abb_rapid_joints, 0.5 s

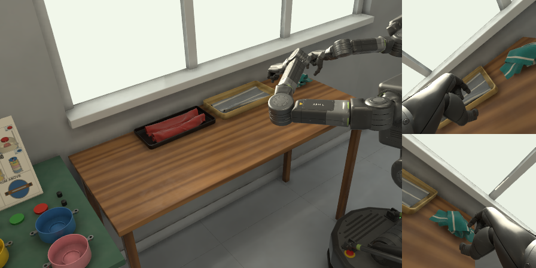R joints 105 29 -85 103 41 -83 80, 630 -74 122, 29 0 -96, 95 -8 29, 26, tips 15 18 124, 15 75 126, 6 44 74, -10 40 66, -21 39 59. L joints 96 40 -70 103 46 -82 59, 632 159 123, 20 0 -98, -98 0 -20, 26, tips 15 -19 124, 15 -75 126, 7 -44 74, -10 -41 66, -21 -39 59. Torso joints 147. Base. Camera -550 1330 937, 71 -44 -55, -56 -83 -6
T_ROB_R: MoveAbsJ [105.2,29.2,-84.9,103.1,40.8,-83.2,79.6], vmax, fine, tool0;
T_ROB_R: g_MoveTo 26.1;
T_ROB_R: Set_thumb [15.3,18.4,124.3];
T_ROB_R: Set_index [15.3,75.4,125.5];
T_ROB_R: Set_middle [6.5,43.6,74.3];
T_ROB_R: Set_ring [-9.7,39.9,65.8];
T_ROB_R: Set_little [-21.4,38.7,59.4];
T_ROB_L: MoveAbsJ [95.8,40.1,-69.8,103.4,46.1,-81.5,58.7], vmax, fine, tool0;
T_ROB_L: g_MoveTo 25.6;
T_ROB_L: Set_thumb [14.9,-18.6,124.2];
T_ROB_L: Set_index [15.1,-74.8,125.7];
T_ROB_L: Set_middle [6.5,-43.5,74.0];
T_ROB_L: Set_ring [-9.9,-40.6,65.9];
T_ROB_L: Set_little [-21.3,-38.8,59.2];
Set_torso [147.3];
Set_base [0.0,0.0,0.0];

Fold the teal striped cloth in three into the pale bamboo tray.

T_ROB_R: MoveAbsJ [103.8,23.4,-83.3,95.9,38.4,-94.5,92.8], vmax, fine, tool0;
T_ROB_R: g_MoveTo 29.4;
T_ROB_R: Set_thumb [14.8,16.8,124.3];
T_ROB_R: Set_index [15.3,77.6,125.5];
T_ROB_R: Set_middle [6.4,43.6,74.1];
T_ROB_R: Set_ring [-9.8,40.0,65.8];
T_ROB_R: Set_little [-21.0,38.9,59.1];
T_ROB_L: g_MoveTo 25.8;
T_ROB_L: Set_thumb [15.1,-18.9,124.2];
T_ROB_L: Set_index [15.0,-74.7,125.6];
T_ROB_L: Set_middle [6.5,-43.5,74.1];
T_ROB_L: Set_ring [-10.0,-40.7,65.5];
T_ROB_L: Set_little [-21.1,-38.8,59.2];
